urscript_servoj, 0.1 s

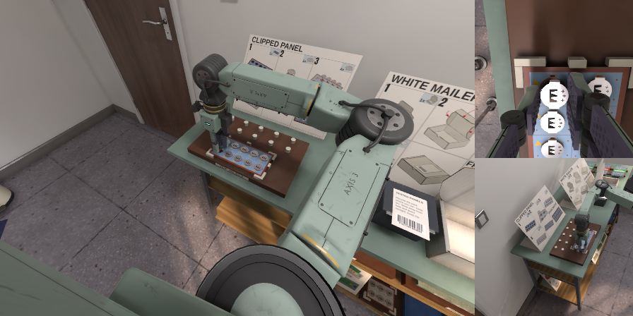R joints 24 101 -83 110 -78 93 6, 620 241 62, 0 0 -100, 99 -17 0, 25. Torso joints 592. Base. Camera 228 27 517, 60 23 -77, 35 -94 0
servoj([0.4271, 1.7542, -1.4462, 1.9128, -1.3538, 1.6253, 0.1001])
rq_move(202)
set_torso([0.592])
set_base([0.000, 0.000, 0.0000])

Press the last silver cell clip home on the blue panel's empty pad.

servoj([0.4277, 1.7525, -1.4489, 1.9160, -1.3567, 1.6231, 0.1019])
rq_move(219)
set_base([0.000, 0.000, -0.0001])
